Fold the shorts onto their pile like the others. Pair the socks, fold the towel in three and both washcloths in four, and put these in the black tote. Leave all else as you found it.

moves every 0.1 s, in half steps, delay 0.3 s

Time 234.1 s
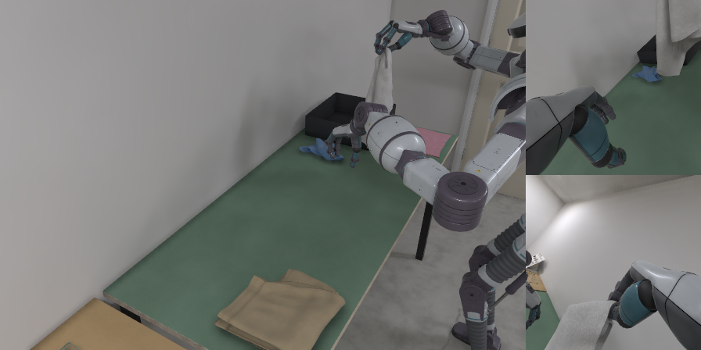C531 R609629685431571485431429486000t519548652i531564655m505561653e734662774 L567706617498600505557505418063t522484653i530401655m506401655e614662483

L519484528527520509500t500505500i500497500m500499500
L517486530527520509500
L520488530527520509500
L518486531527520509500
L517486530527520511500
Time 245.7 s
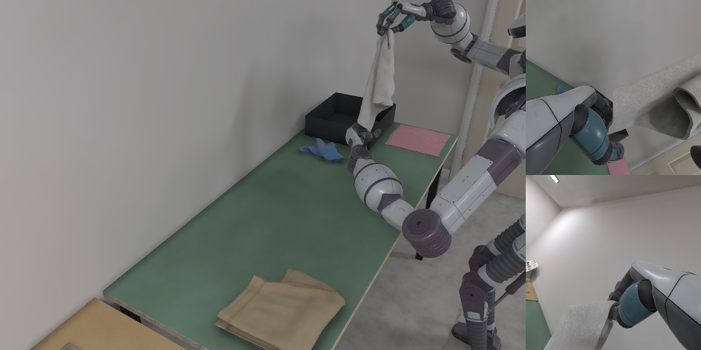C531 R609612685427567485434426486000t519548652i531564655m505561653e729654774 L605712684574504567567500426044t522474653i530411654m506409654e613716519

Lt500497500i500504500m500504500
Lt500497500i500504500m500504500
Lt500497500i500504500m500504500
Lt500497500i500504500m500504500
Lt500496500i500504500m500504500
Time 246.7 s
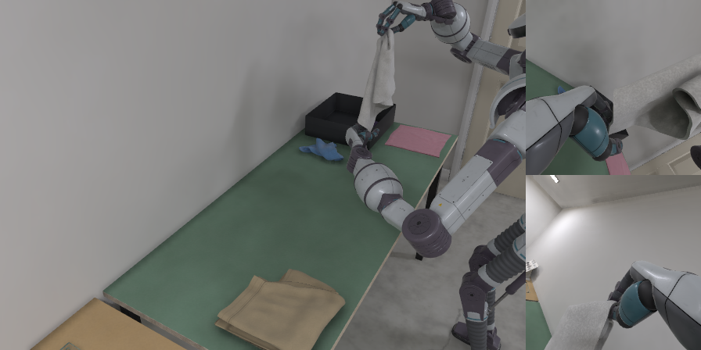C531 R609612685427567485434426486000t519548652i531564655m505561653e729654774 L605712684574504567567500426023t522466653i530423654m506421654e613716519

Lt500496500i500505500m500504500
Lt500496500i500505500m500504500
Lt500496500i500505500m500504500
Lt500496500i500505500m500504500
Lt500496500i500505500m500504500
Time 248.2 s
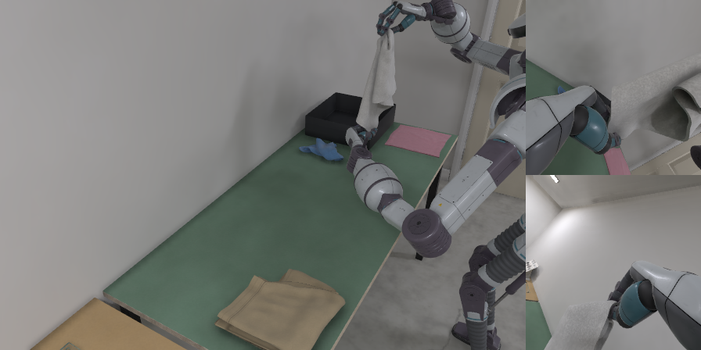C531 R609612685427567485434426486000t519548652i531564655m505561653e729654774 L605712684574504567567500426000t522455653i530436655m506437654e613716519

hold
hold
hold
Lt504463483
hold
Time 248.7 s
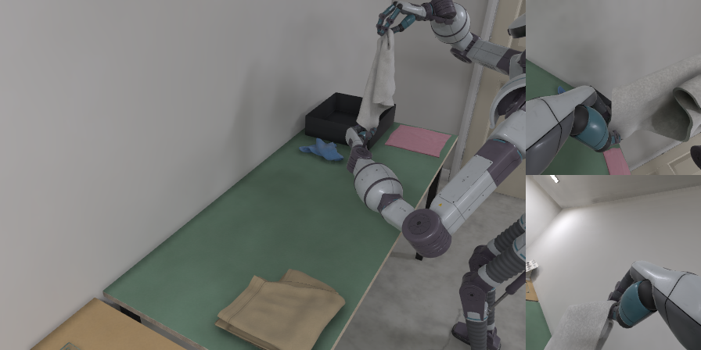C531 R609612685427567485434426486000t519548652i531564655m505561653e729654774 L605712684574504567567500426000t522453653i530436655m506438653e613716519

hold
hold
hold
R504504507 L496494493498500501500e492484491
R510510515 L489486483497500502500e487474484
R515518523501500497500 L481476472496500505500e485462474
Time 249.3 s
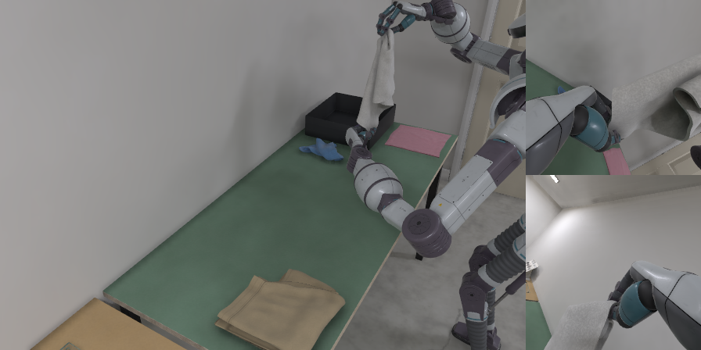C531 R609612685427567485434426486000t519548652i531564655m505561653e729654774 L605712684574504567567500426000t522452653i530436655m506438653e613716519

R521526529501500494500 L480470465494500506500
R523532535501500494500 L475460459494500506500
R525536538501500494500 L473456455493500507500
R524540540501500494500 L472454454494502509500
R524540537500502493500 L471450457494502509500
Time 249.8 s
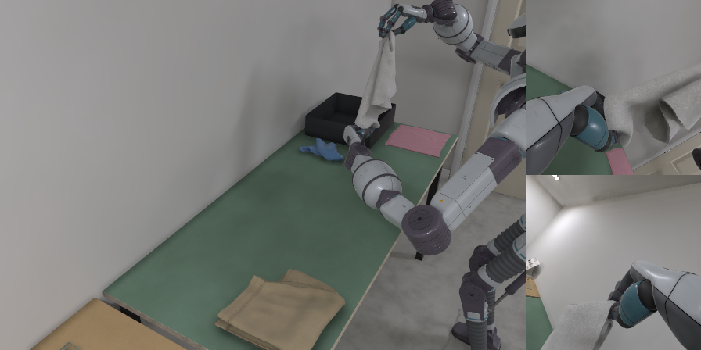C531 R612616690429569486433427486000t519548652i531564655m505561653e736655775 L601707678574508567567500426000t522452653i530436655m506438653e611709514

R524544537501502490500e564498503 L473452458494500509500
R525542538501504490500 L473448458495500511500
R526544540502504492500 L474448457495500515500
R525548538502504492500 L478448455495500518500e497438463
R524548537501504490500 L476444456495498518500
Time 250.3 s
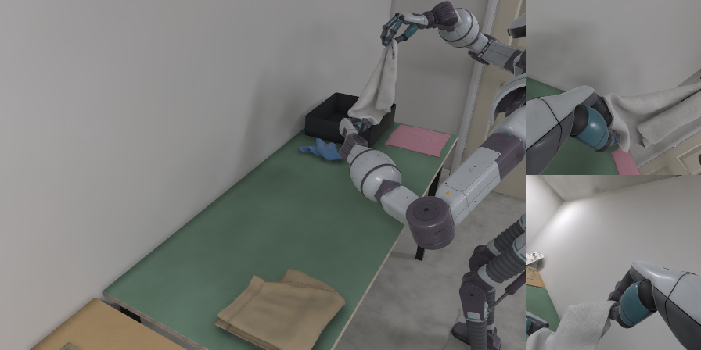C531 R618627700433573487428432486000t519548652i531564655m505561653e751657776 L594696667573517566567501426000t522452653i530436655m506438653e608695504

R522548533502506489500 L475442454495498518500
R519552528502506489500 L476442456496500519500
R514550525502504489500 L477440458496500519500
R509552518501504490500 L480440463498500518500
R505552511502504492500 L484440468497498517500
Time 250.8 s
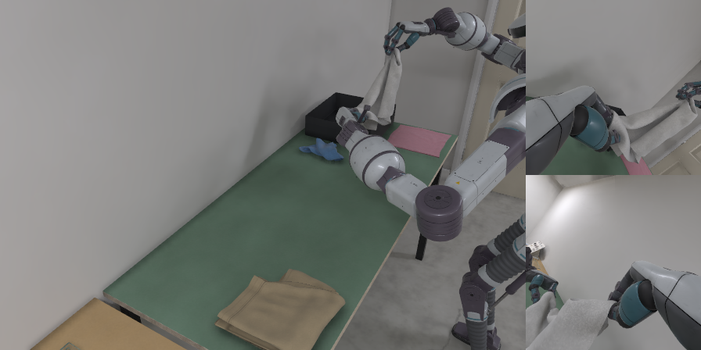C531 R625639709438578491423438489000t519548652i531564655m505561653e766658776 L588683656569531566567507426000t523452653i530436655m506438653e608680495

R502554503502506492500 L487438477495498518500
R500554500502506489500 L491434482496498519500
R499558498502506489500e498508501 L496434486497498521500
R497558499501504490500 L495434489497496521500
R498558501501504490500 L497432492495496522500e497462495
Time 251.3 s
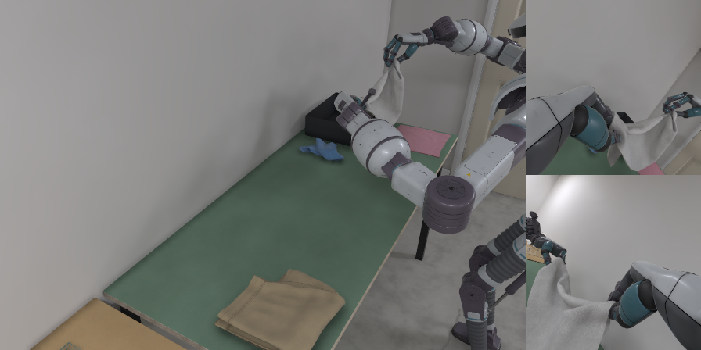C531 R627652712444583494418444491000t519548652i531564655m505561653e772660775 L583668648562544565566516427000t523452653i530436655m506438653e610669489

R500560500501504490500 L500430493495496522500
R500560500501506490500 L501428494495494522500
R499562498501506490500 L502430496497494521500
R497558499501504490500 L501432497497494521500
R497554499502504492500 L501436497498496518500
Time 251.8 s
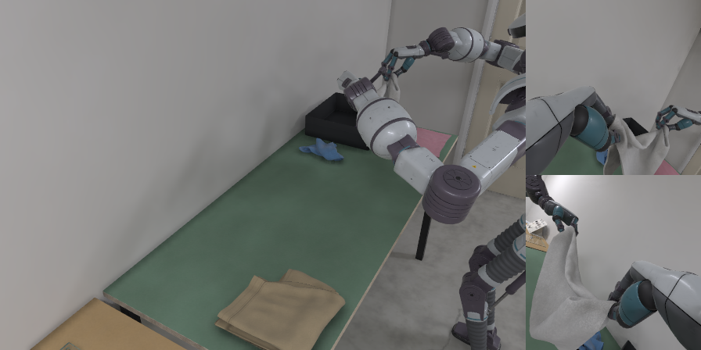C531 R627667712451587496413451494000t519548652i531564655m505561653e771663774 L582651645550557565565525428000t523452653i530435655m506438653e609660487

R498542501501504494500 L502448499497498514500
R500530500501502494500 L502464499498498511500
R502516499 L500482500
hold
L500498500
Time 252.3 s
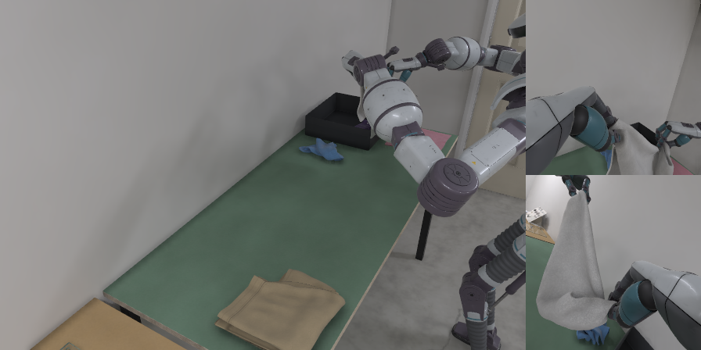C531 R626680712457590498410457497000t519548652i531564655m505561653e769668774 L582636645538566565563533430000t523452653i530435655m506438653e607656489

hold
hold
L500500500
hold
hold
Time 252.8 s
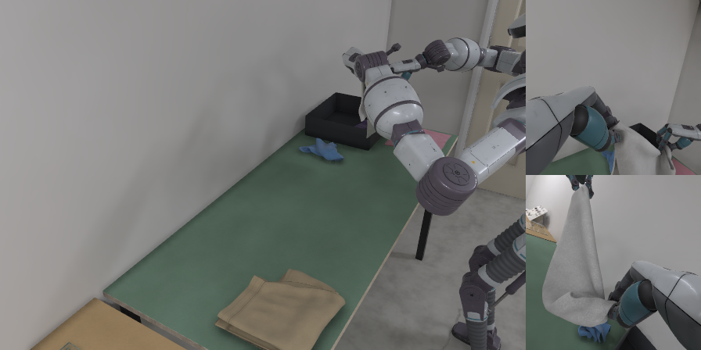C531 R627682712458591499409458497000t519548652i531564655m505561653e769668774 L582635645537567565563534430000t523452653i530435655m506438653e606656490

hold
hold
hold
hold
hold
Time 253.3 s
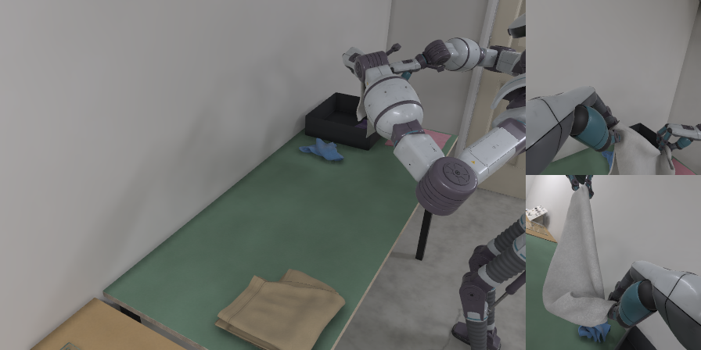C531 R627682712458591499409458497000t519548652i531564655m505561653e769668774 L582635645537566565563534430000t523452653i530435655m506438653e606656490

hold
hold
hold
hold
hold
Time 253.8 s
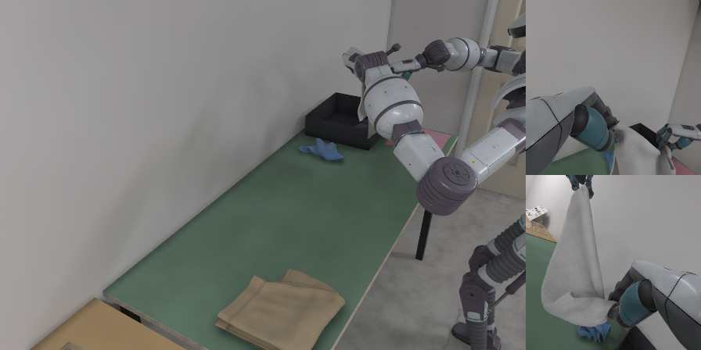C531 R627682712458591499409458497000t519548652i531564655m505561653e769668774 L582635645537567565563534430000t523452653i530435655m506438653e606656490

hold
hold
hold
hold
hold
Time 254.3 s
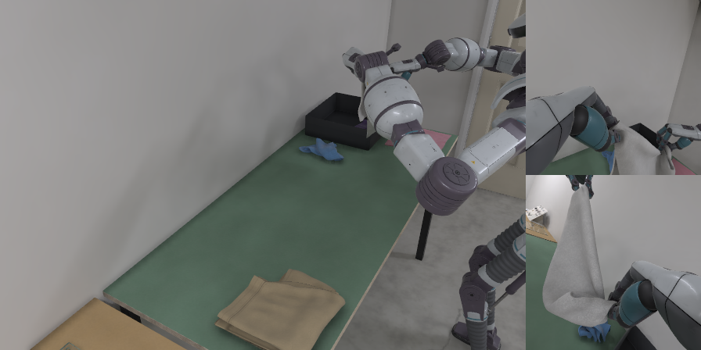C531 R627682712458591499409458497000t519548652i531564655m505561653e769668774 L582635645537567565563534430000t523452653i530435655m506438653e606656490

hold
hold
hold
hold
hold
hold
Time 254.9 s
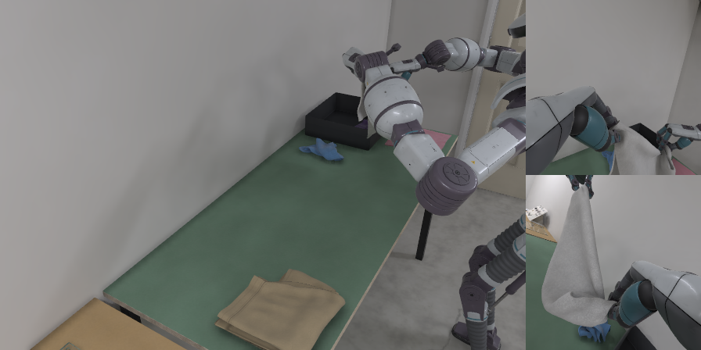C531 R627682712458591499409458497000t519548652i531564655m505561653e769668774 L582635645537567565563534430000t523452653i530435655m506438653e606656490

hold
R497508495 L502494503
R493516490 L504488507
R490526481 L509482513
R487534477 L511478517
R486542471e473528496 L513474520
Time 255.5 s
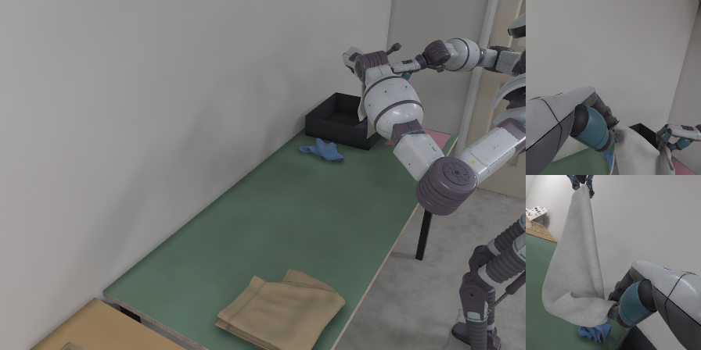C531 R626682711458591499409458497000t519548652i531564655m505561653e769669774 L582634645537567565563534430000t523452653i530435655m506438653e606656490

R485546469e471530495 L514468522
R484546465e470536494 L517468522
R484548465e470540491 L515468523
R482546466e469540489 L515466523
R484546468e471540488 L514468522
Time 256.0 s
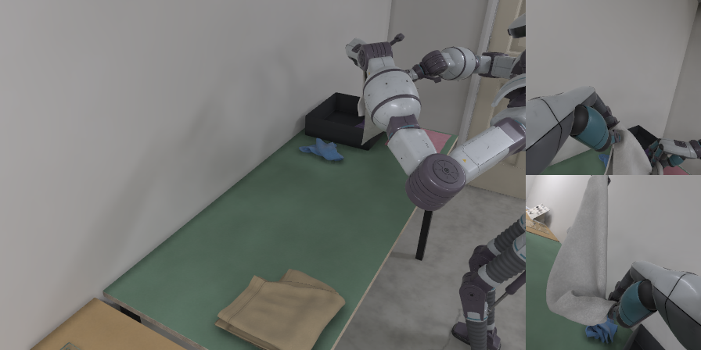C531 R623692705458591499409458497000t519548652i531564655m505561653e763675773 L585628650537567565563534430000t523452653i530435655m506438653e602656496

R485546469e472540487 L513470520
R487538473e475534488 L512472518
R490530478e482526490 L512476514
R495522484 L508484509
R497514492
